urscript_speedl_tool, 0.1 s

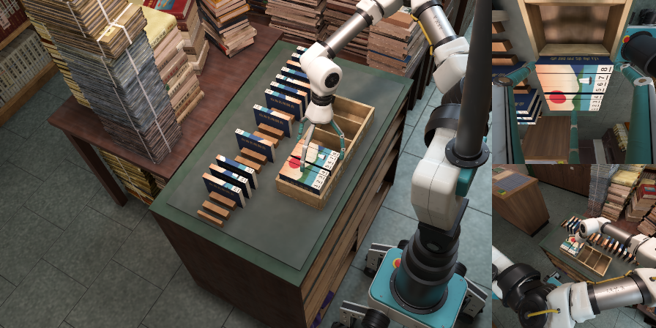R 27 1271 903, -17 95 -28, 49 -16 -85, 154, tips 0 -88 200, 75 44 199, -65 37 202. Base. Camera 1397, -12 81 57, 99 15 0

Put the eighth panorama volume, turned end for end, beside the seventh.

speedl(in_tool([-0.001, 0.003, 0.007, 0.00, 0.00, 0.00]), a=5)
rq_move(53)
set_thumb([0.000, -0.033, -0.004])
set_index([0.026, 0.030, -0.005])
set_middle([0.000, 0.000, 0.000])
set_base([0.000, 0.000, 0.00])
